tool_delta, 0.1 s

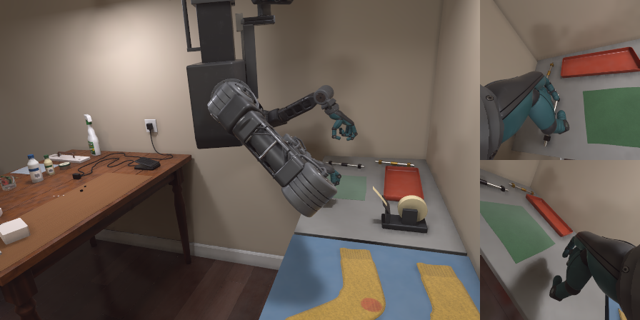R 269 499 1077, 16 99 0, 99 -16 4, 29, tips 16 17 107, 16 77 108, 6 44 74, -10 41 66. L 425 417 1398, -16 97 -21, -98 -17 -4, 15, tips 17 -26 106, 17 -68 107, 6 -43 74, -10 -40 66. Base. Camera 561, -2 32 95, 100 8 0

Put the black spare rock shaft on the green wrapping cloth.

R500500500t500500500i500500500m500500500r500500499 L486493512505498481499t500500500i500500500m500500500r500500500 B500500500
